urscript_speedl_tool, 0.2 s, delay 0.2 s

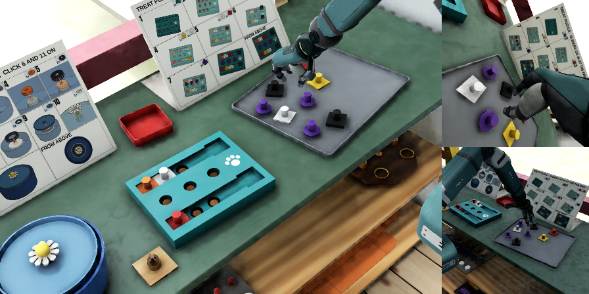R 100 891 1179, 16 96 23, -83 1 55, 19, tips 15 23 124, 15 70 125, 6 44 74. Camera 1785, -6 68 73, 100 9 0

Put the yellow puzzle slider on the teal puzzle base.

speedl(in_tool([-0.142, -0.037, 0.072, 0.06, 0.00, 0.24]), a=5)
rq_move(205)
set_thumb([0.000, 0.000, 0.000])
set_index([0.000, 0.000, 0.000])
set_middle([0.000, 0.000, 0.000])
